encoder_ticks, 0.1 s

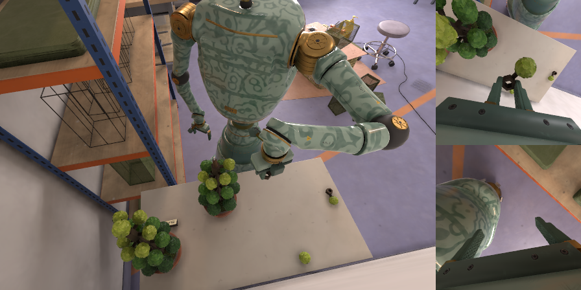R joints 3 25 -93 42 -2 -20 -76, 28 -284 500, 0 1 -100, -1 -100 -1, 110. L joints 78 58 -72 121 127 -122 152, 391 259 1072, 0 1 -100, -75 66 1, 24. Torso joints 406. Base. Camera 726 303 1715, -46 -31 -83, -49 87 -5
2085,2329,994,2528,2029,1824,1186,110,2932,2713,1233,3428,3490,660,3779,24,406,0,0,2048

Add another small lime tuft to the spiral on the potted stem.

2085,2329,994,2528,2028,1824,1186,110,3015,2628,1214,3360,3567,613,3794,16,406,0,0,2048
